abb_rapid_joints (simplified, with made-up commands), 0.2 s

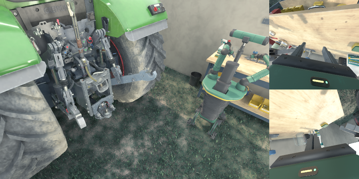R joints 53 52 89 82 -12 46 142, 624 -46 170, 40 76 -50, -83 54 15, 3. L joints 52 -8 42 109 49 50 -54, 531 126 161, 60 -41 -69, 41 89 -17, 68. Torso joints 469. Base. Camera -2114 -213 1249, 57 53 -63, 68 -73 0
T_ROB_R: MoveAbsJ [53.0,51.9,88.6,81.6,-11.9,46.4,142.0], v10, fine, tool0;
T_ROB_R: g_MoveTo 3.1;
T_ROB_L: MoveAbsJ [52.4,-7.8,41.5,109.4,49.4,49.7,-54.3], v10, fine, tool0;
T_ROB_L: g_MoveTo 67.9;
Set_torso [468.6];
Set_base [0.0,0.0,0.0];

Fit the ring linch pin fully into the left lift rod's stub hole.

T_ROB_R: MoveAbsJ [55.1,48.7,89.7,83.8,-14.9,45.1,137.8], v80, fine, tool0;
T_ROB_R: g_MoveTo 0.2;
T_ROB_L: MoveAbsJ [52.6,-10.3,35.2,112.7,52.7,54.4,-51.8], v200, fine, tool0;
Set_base [-0.1,0.1,0.0];
